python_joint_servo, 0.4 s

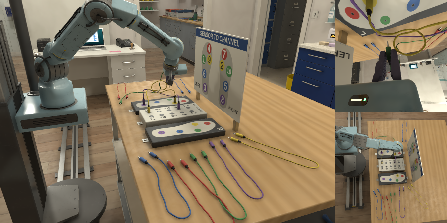R joints 52 48 47 96 -22 61 -112, 569 -113 124, 5 49 -87, -100 9 0, 11. Torso joints 514. Base. Camera 205 -1212 480, 28 87 -41, 95 -31 0
arm.servo_j([0.910, 0.843, 0.824, 1.682, -0.382, 1.058, -1.959])
arm.gripper.move(0.011)
torso.move(0.514)
base.move(0.000, 0.000, 0.000)

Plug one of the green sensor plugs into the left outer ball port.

arm.servo_j([0.944, 0.973, 0.844, 1.679, -0.345, 1.004, -2.013])
arm.gripper.move(0.000)
